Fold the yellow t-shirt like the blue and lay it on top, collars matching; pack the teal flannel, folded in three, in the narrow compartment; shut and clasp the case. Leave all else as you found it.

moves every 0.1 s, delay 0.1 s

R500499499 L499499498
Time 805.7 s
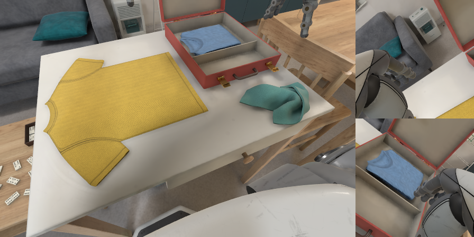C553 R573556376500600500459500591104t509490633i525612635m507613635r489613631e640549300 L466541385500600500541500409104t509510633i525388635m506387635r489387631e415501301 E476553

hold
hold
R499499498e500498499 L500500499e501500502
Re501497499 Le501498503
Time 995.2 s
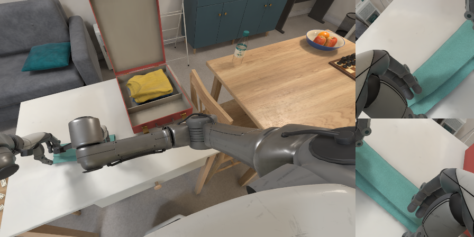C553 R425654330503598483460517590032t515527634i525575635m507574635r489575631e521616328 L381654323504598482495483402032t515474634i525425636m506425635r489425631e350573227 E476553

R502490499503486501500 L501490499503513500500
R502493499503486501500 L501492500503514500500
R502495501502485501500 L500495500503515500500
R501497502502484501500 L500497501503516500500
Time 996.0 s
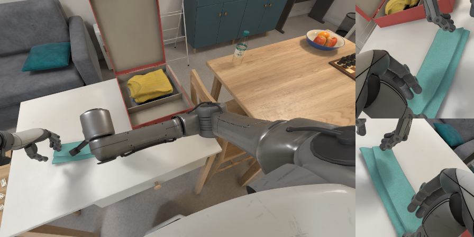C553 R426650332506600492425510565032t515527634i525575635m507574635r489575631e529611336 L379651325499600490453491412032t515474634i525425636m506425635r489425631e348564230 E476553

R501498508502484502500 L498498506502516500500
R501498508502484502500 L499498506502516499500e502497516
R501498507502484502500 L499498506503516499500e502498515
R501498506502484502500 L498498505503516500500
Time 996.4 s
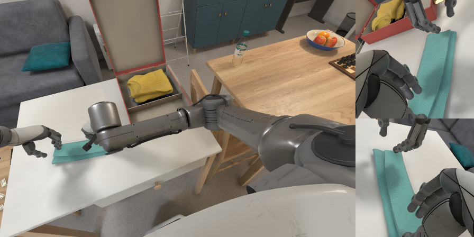C553 R425650335505600496413506549032t515527634i525575635m507574635r489575631e532608339 L378650328498600494437494423032t515474634i525425636m506425635r489425631e348563233 E476553

R501498505502484502500 L498498504502516500500
R501499505501484502500 L499498504502516499500
R502500505500485501500 L500499504501515499500
R502500504500486501500 L500500503501514499500
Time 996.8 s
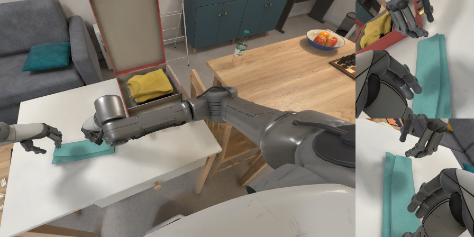C553 R425650338504600500403504525032t515527634i525575635m507574635r489575631e536602345 L377650330498600498419497441032t515474634i525425636m506425635r489425631e350565238 E476553

R501500504500487501500 L500501503500514499500
R501502503500487502500 L500502502500514499500
R501502503500487502500 L500502502500513500500
R502503503499486501500 L500503502500513500500
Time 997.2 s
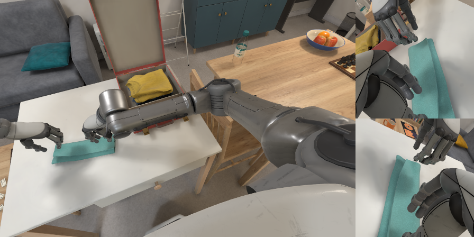C553 R425651339502600501400502506032t515527634i525575635m507574635r489575631e538598347 L377651331499600499409499458032t515474634i525425636m506425635r489425631e352568243 E476553

R502503503499486501500 L500503502500513499500
R501504503500487501500 L500504501500514499500
R501505502500487501500 L500504502501514499500
R501503501500490501500e496487506 L501503501500511500500
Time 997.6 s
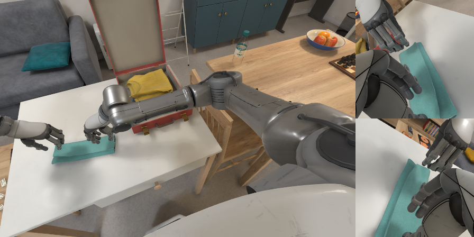C553 R425653340501600501401501486032t515527634i525575635m507574635r489575631e537593350 L376653332501600500403501477032t515474634i525425636m506425635r489425631e354571248 E476553

R502500501500495501500
R502499500
L501499499
hold
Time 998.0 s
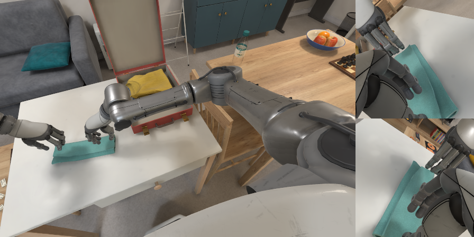C553 R425654341500600501402500482032t515527634i525575635m507574635r489575631e537591351 L376654332501600499402500481032t515474634i525425636m506425635r489425631e355572250 E476553

R499502500t499496500i500504500m500504500r500504500 L502502501t499503500i500497500m500496501r500497500
R496508502499499500500 L505507503501500500500i500496500r500496500
R495512502499499501500 L507511504m500497500
R496513502 L506513503501500499500
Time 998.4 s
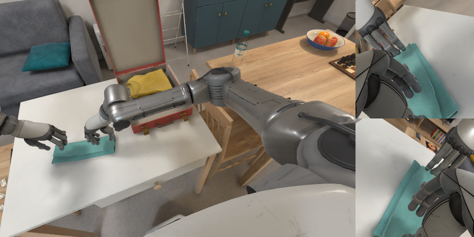C553 R423657341500600499402500481039t514523634i525579635m507578635r489579631e535592350 L377657333501600500402501481038t514476634i525422636m506422636r489421632e356574251 E476553

R499514500500500501500 L505513501t500501500
R500511500 L503511500
R501506499 L502510500
R502505499 L501512499
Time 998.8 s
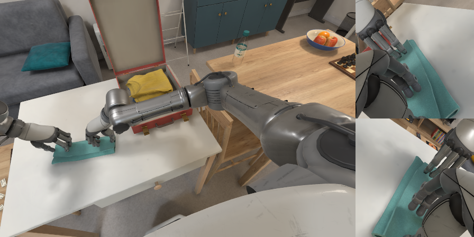C553 R423661342499600499402499481040t514523634i525579635m507578635r489579631e534594349 L378662334502600501402502481039t514477634i525421636m506422635r489421632e358578253 E476553

R502505499 L501513499
R501504500 L501511499
R501501500
L501502499m500499501
